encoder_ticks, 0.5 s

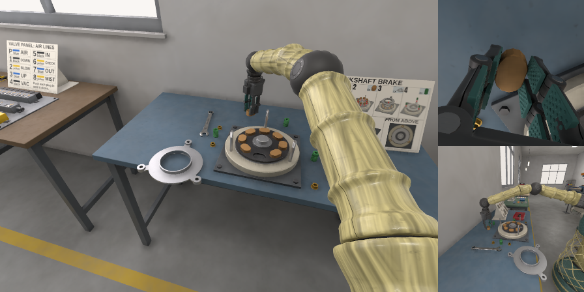R joints 109 19 16 37 -23 -73 -110, 1015 -446 78, -1 0 -100, -97 -25 1, 32. Torso joints 568. Base. Camera 134 -25 608, 75 -22 -62, -28 -96 0
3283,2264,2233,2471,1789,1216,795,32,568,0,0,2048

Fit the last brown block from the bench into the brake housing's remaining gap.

3449,2275,2178,2667,1796,1247,986,0,568,0,0,2048
